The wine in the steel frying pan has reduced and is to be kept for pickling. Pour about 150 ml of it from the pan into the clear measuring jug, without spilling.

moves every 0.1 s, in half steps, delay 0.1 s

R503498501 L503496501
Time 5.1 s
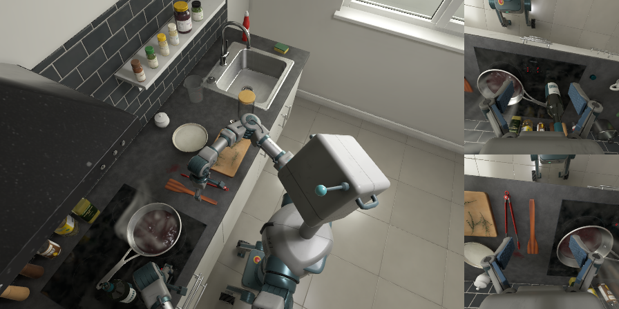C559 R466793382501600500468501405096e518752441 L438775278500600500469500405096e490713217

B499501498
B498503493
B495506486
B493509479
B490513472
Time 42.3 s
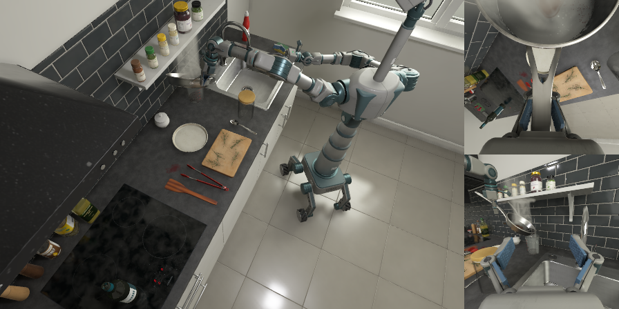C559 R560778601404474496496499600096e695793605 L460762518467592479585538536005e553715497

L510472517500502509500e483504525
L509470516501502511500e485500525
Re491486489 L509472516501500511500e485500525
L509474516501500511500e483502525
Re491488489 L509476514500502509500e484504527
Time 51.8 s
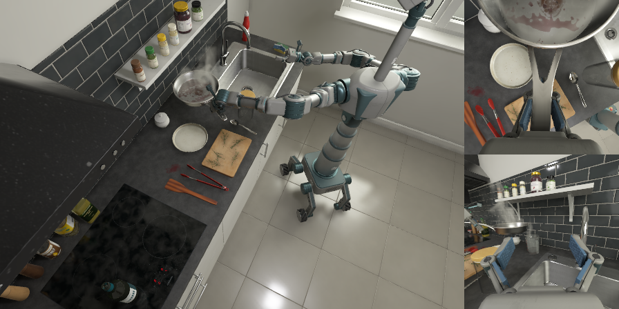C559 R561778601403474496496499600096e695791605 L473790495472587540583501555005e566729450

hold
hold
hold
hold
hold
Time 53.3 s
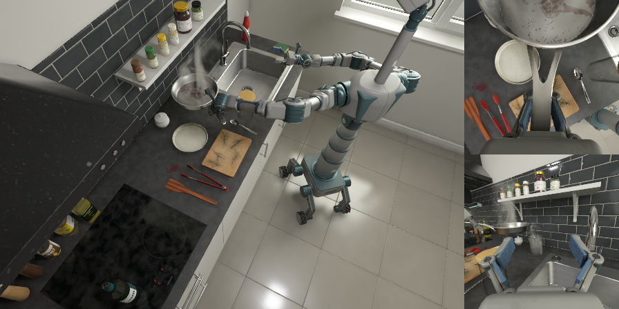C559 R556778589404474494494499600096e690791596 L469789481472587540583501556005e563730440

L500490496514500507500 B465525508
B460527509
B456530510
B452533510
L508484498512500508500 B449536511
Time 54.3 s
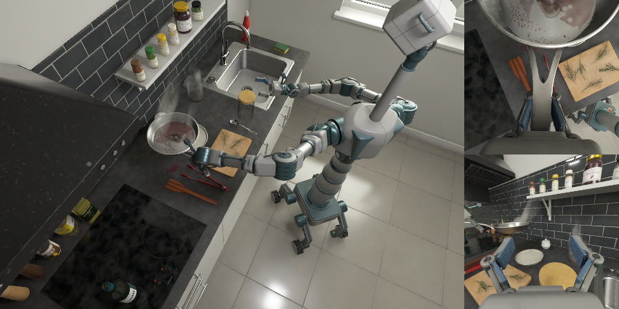C559 R528778516404474486486499599096e662791536 L450790401469587539578500563005e548730369

B440542513
L506486499510500508500 B441541513
B442540513
B444539513
B446538512
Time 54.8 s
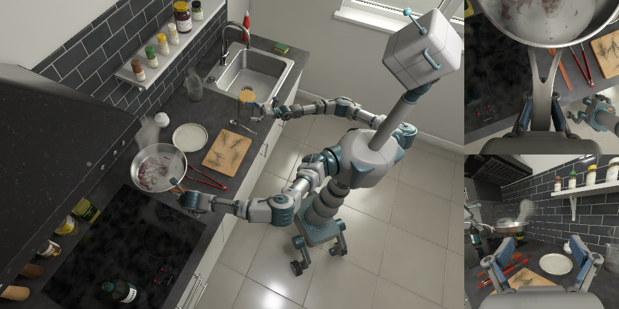C559 R514778473405474482481499598096e648791499 L443790354467587537574500567005e542730327

B449535511
B453533510
B457530510
B461527509
B466524507
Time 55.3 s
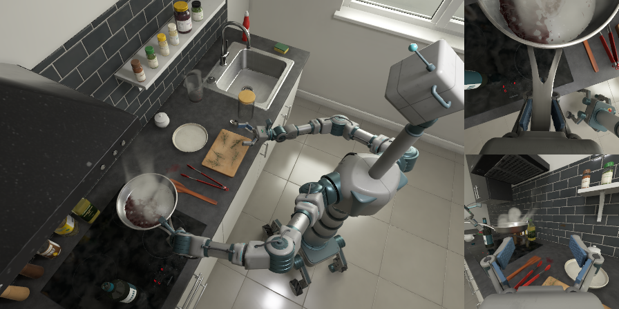C559 R506778439406474478478499598096e638792470 L438790319465586536572500570005e539730294

B472521506
B477517505
B482512504
B488508503
B494504502
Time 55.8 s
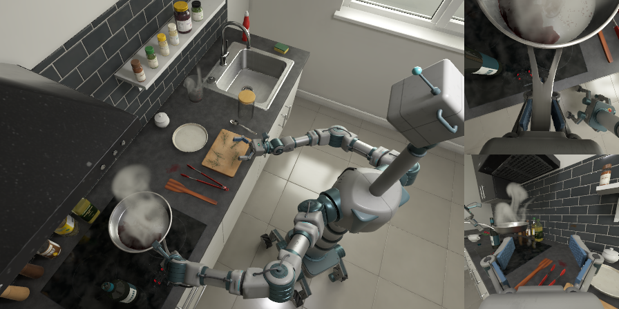C559 R502778425406474477476499597096e634792456 L437790303465586536571500571005e538730278

hold
hold
hold
hold
hold
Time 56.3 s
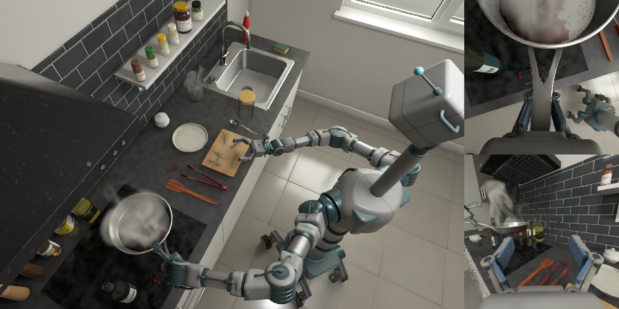C559 R503778426406474477476499597096e634792455 L438789304465586536571500570005e538730277

hold
L504488498509500509500
hold
hold
L508488498
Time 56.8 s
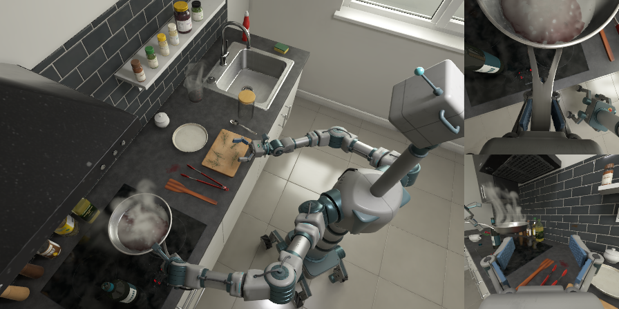C559 R502778425406474477476499597096e633791455 L437790304465587536571500570005e538730277

hold
hold
hold
hold
hold
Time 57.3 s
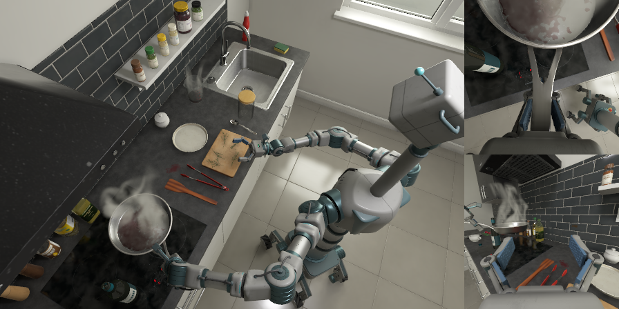C559 R503778425406474477476499597096e634791455 L437790304465587535571500570005e538730277

hold
hold
hold
hold
hold
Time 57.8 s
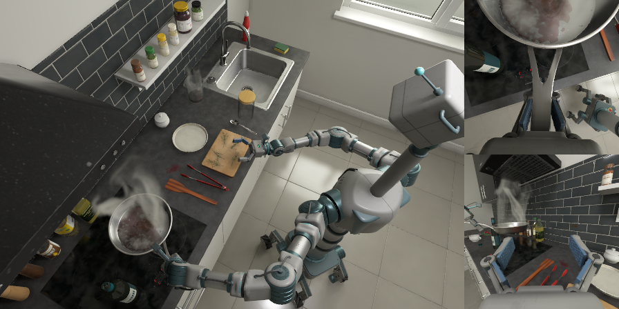C559 R503778425406474477476499597096e634791455 L438790304465587535571500570005e538730277

hold
hold
hold
hold
hold
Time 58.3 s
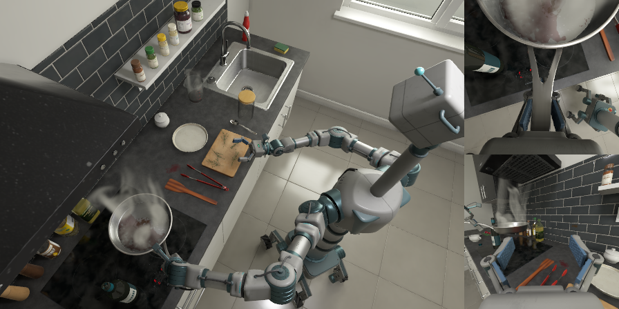C559 R503778425406474477476499597096e634791455 L438790304465587535571500570005e538730277

hold
hold
hold
hold
hold
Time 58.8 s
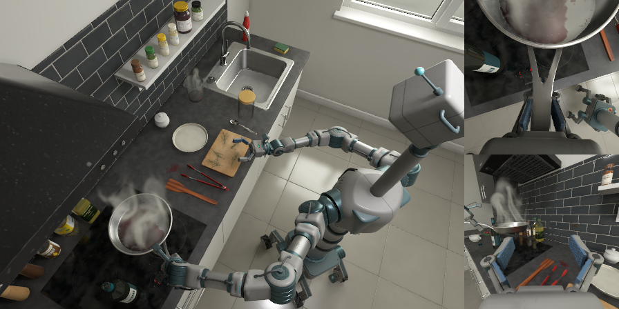C559 R503778425406474477476499597096e634791455 L438790304465587535571500570005e538730277

hold
hold
hold
hold
hold
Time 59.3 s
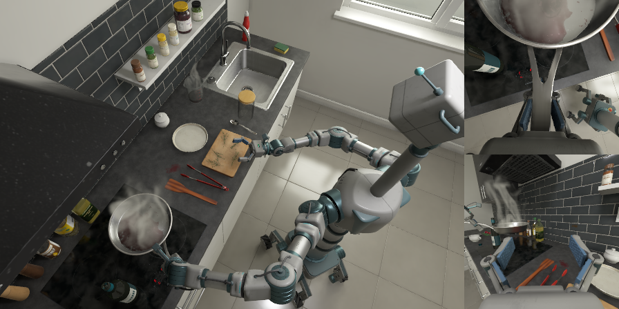C559 R503778425406474477476499597096e634791455 L438790304465587535571500570005e538730277

hold
hold
hold
L510490498509502509500
L513498494509506511500
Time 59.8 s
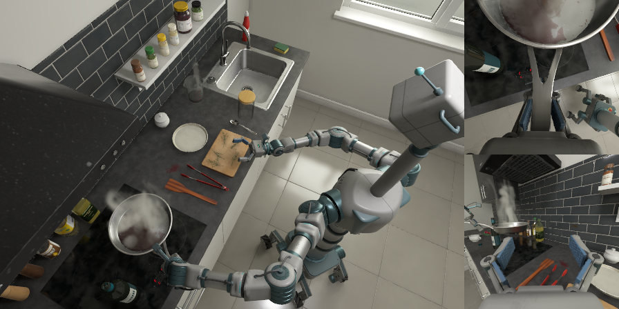C559 R503778425406474477476499597096e634791455 L438790303465587536571500570005e538730277

L511512491509510509500
L505526491509512509500
L495544494508512507500
L488558497508514507500
L480568500508516507500
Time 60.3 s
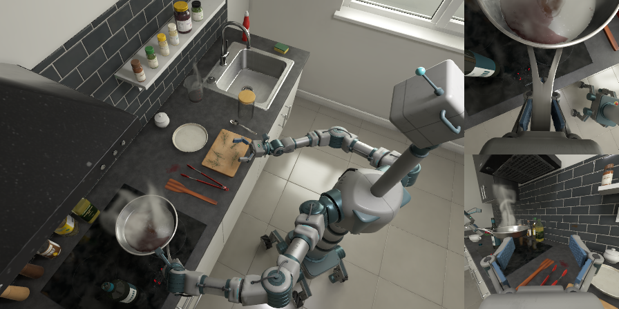C559 R503778425406474477476499597096e634791455 L437802302470586541580500560005e534740275

L478572504509516509500
L478574504509514509500
L479572503509512509500
L484566503508510507500
L488560503508506507500
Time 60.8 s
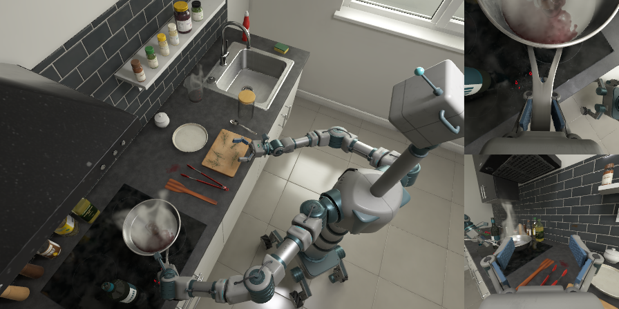C559 R502778425406474477476499597096e634792455 L429825302475586545588501548005e522756280

L495548504508504507500
L502534504
L508516503
Re490494492 L510504502e482530517
Le483526516
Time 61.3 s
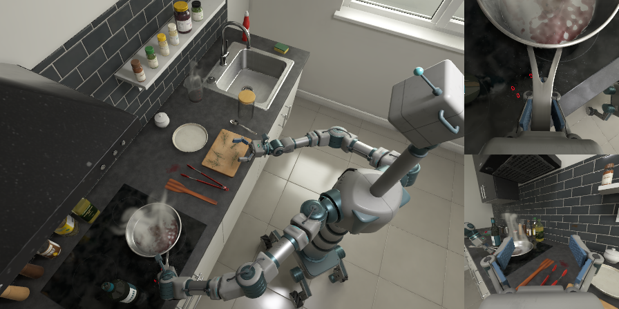C559 R503778425406474477476499597096e634792455 L427837303476586544589502545005e518762284

Le488526512
Re488494492 L510486502e491524509
L512486501511500506500e493524508
Le493524508
Le493524508
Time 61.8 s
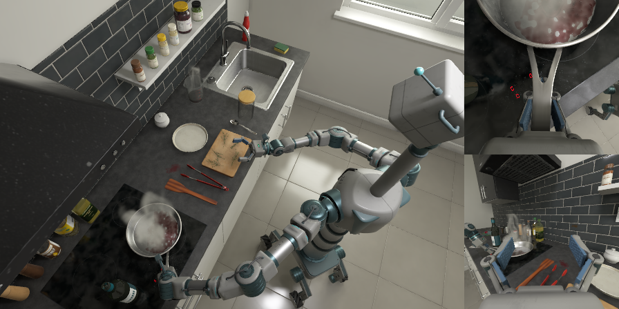C559 R503778425406474477476499597096e634791455 L427837303476586544589502545005e518762284

Le493524508
Re489494490 L510488502e491528509
Re490496492 L510492502e489530509
Re490496492 L510496502e490528511
Re490496492 L511496499e491530509
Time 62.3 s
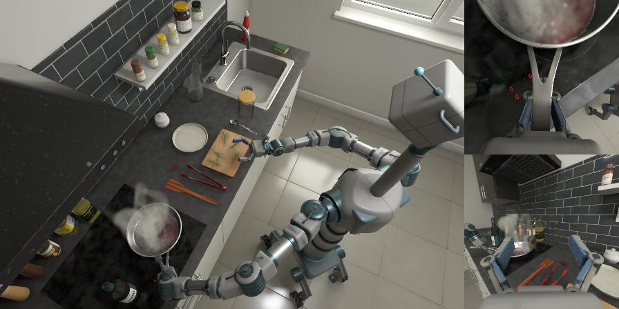C559 R503778425406474477476499597096e634792455 L427839303476586544589501545005e517763285

Re490496492 L511496499e493534508
Re490498492 L512496501e493536508
Re490498492 L510496502e493534508
L510496502511500506500e492530510
Re489490494 L512500501e490526511
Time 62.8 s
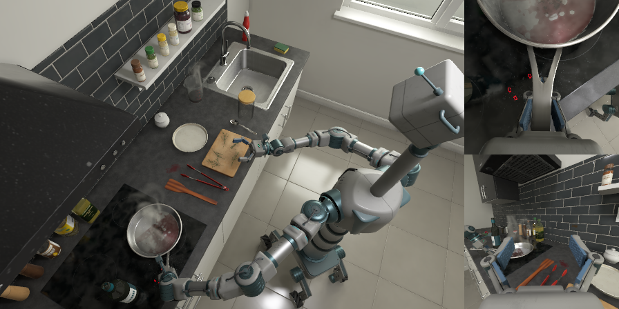C559 R503778426406474477476499597096e634791455 L427841303476585546589501545005e518767284

Re489500496 L510502502e489522514
R506494499500500500500e488494492 L506486499510500507500e488508512
R504484498e490478492 L506482499503500503500e484494518
Le488504512
Le495520504
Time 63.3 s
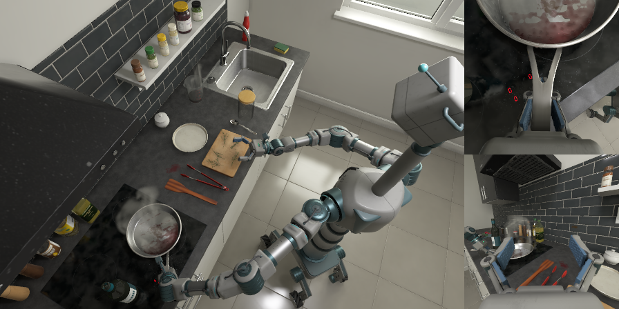C559 R503778425406474477476499597096e633790455 L427841303475585547589501545005e516765286

Le494520507
Re490496493 Le494518507
L510494502497498497540e494518507
L510494502496498495540
L510496502502500499540
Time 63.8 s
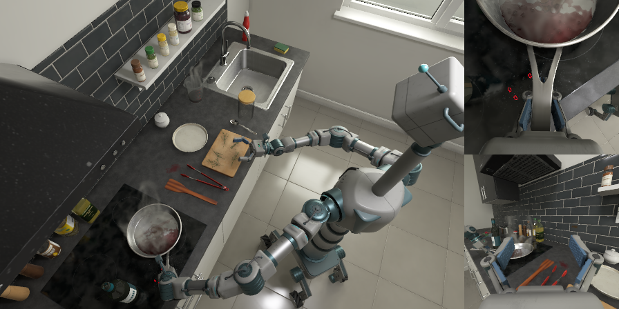C559 R503777426406474477476499597096e634790455 L427840303477587543589500546023e516765286

L509498500505500502535
hold
L505500497
hold
L506488499
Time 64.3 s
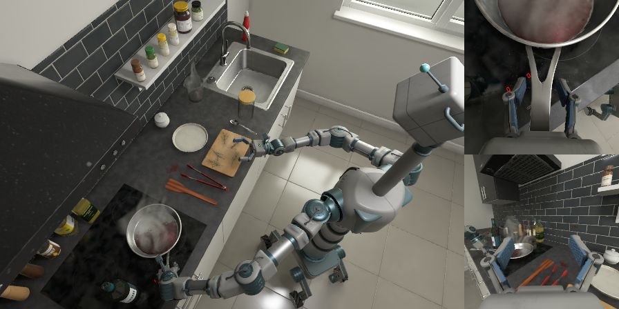C559 R503777425406474477476499597096e633790455 L428840303477586545589500546058e517766286

L506476499
L506458499
L506440499
L506422499
L507412501500500500514
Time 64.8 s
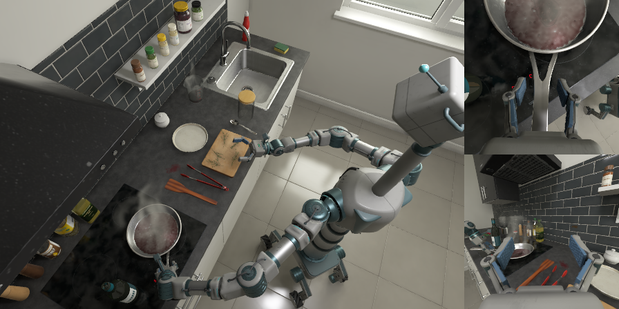C559 R503777425406474477476499597096e633790455 L428826303477586545589500546058e519761283

L507414501
L504424500500500500527
L504442500
L504462500
L504478500
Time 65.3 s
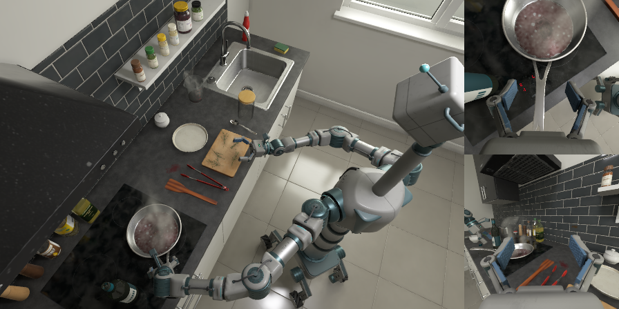C559 R503777425406474477476499597096e633790455 L428811303476586544589501546086e522754281

hold
hold
hold
hold
hold
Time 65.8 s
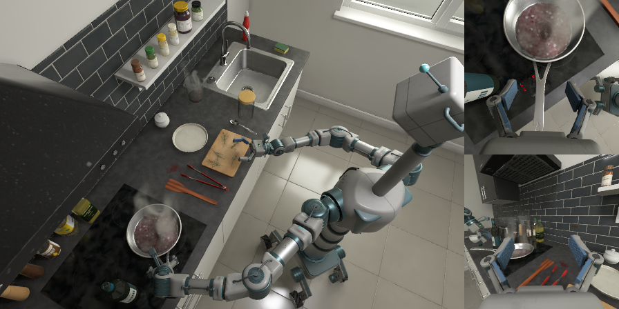C559 R503777425406474477476499597096e633790455 L428810303477586545589500546086e522754281

hold
hold
hold
hold
hold
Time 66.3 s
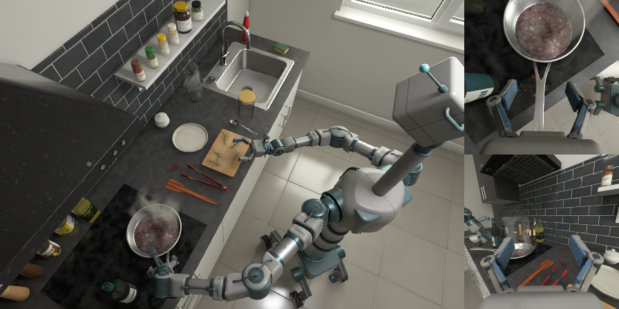C559 R503777425406474477476499597096e633790455 L428810303477586545589500546086e522754281

hold
hold
hold
hold
hold
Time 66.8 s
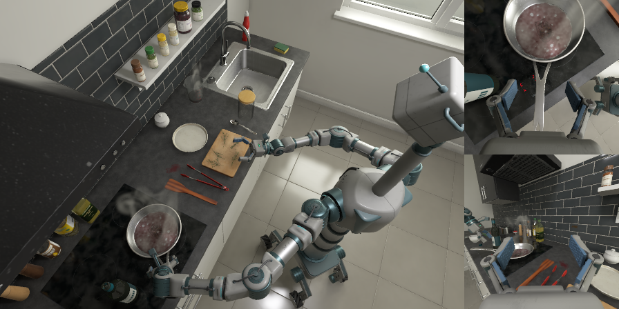C559 R503777425406474477476499597096e633790455 L428810303477586545589500546086e522754281

hold
hold
hold
hold
hold
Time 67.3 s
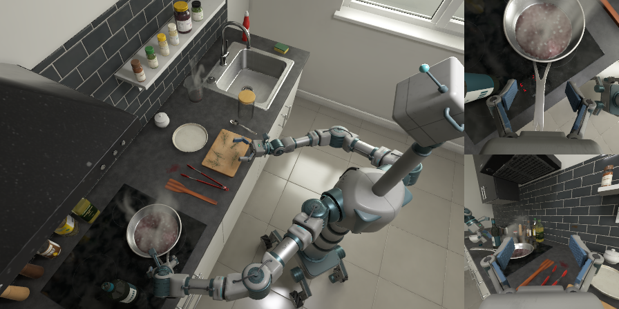C559 R503777425406474477476499597096e633790455 L428810303477586545589500546086e522754281

hold
hold
hold
hold
hold
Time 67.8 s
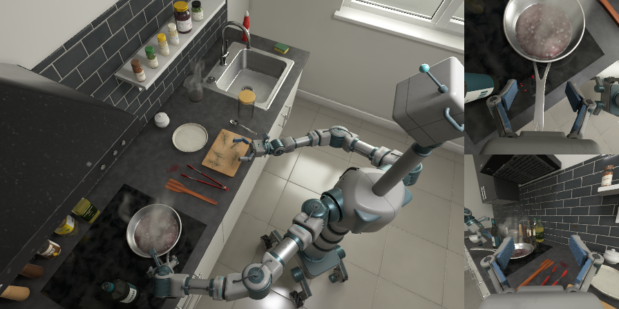C559 R503777425406474477476499597096e633790455 L428810303477586545589500546086e522754281

hold
hold
hold
hold
hold
